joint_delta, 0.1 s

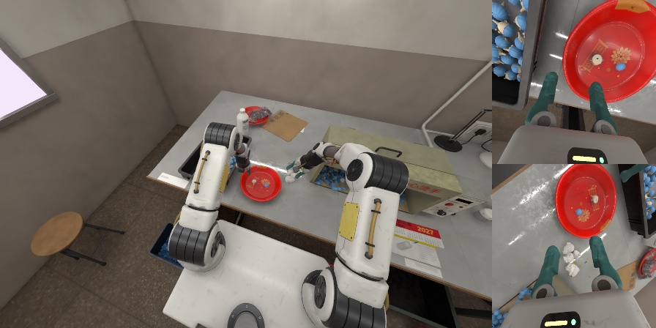R joints 0 51 10 84 23 45 7, 531 -37 998, -2 41 -91, 30 87 38, 46. L joints 7 59 2 92 -3 23 0, 516 222 893, 12 1 -99, 6 -100 0, 48. Torso joints 781. Camera 14 26 1676, 57 21 -80, 34 -94 0

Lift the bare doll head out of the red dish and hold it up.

R566531560526580462459500 L435580480452514432558500
